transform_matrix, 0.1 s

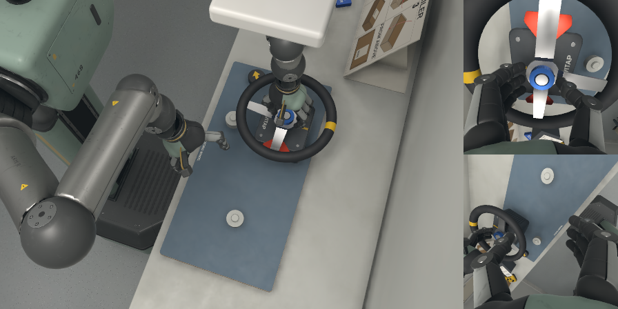R 417 -91 264, 27 11 -96, -80 -52 -29, 89, tips 0 -54 145, 23 53 147, 0 53 147, -23 53 147. L 566 119 159, 5 -1 -100, -100 0 -5, 51, tips 0 35 145, 23 -33 147, 0 -34 147, -23 -33 146. Base. Camera 657 -436 1283, -16 33 -93, 94 32 -5
right matrix: 0.531 -0.803 0.270 0.417 -0.846 -0.521 0.114 -0.091 0.049 -0.289 -0.956 0.264; gripper: 0.089; thumb: 0.000 -0.054 0.145; index: 0.023 0.053 0.147; middle: 0.000 0.053 0.147; ring: -0.023 0.053 0.147
left matrix: 0.004 -0.999 0.054 0.566 -1.000 -0.004 -0.010 0.119 0.010 -0.054 -0.998 0.159; gripper: 0.051; thumb: 0.000 0.035 0.145; index: 0.023 -0.033 0.147; middle: 0.000 -0.034 0.147; ring: -0.023 -0.033 0.146
base: 0.000 0.000 0.000

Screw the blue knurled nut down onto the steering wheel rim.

right matrix: 0.531 -0.803 0.270 0.417 -0.846 -0.521 0.113 -0.091 0.049 -0.288 -0.956 0.264; gripper: 0.090; thumb: 0.000 -0.055 0.145
left matrix: 0.003 -0.998 0.055 0.565 -1.000 -0.004 -0.009 0.120 0.009 -0.055 -0.998 0.158; gripper: 0.046; thumb: 0.000 0.032 0.145; index: 0.023 -0.030 0.147; middle: 0.000 -0.030 0.147; ring: -0.023 -0.030 0.146
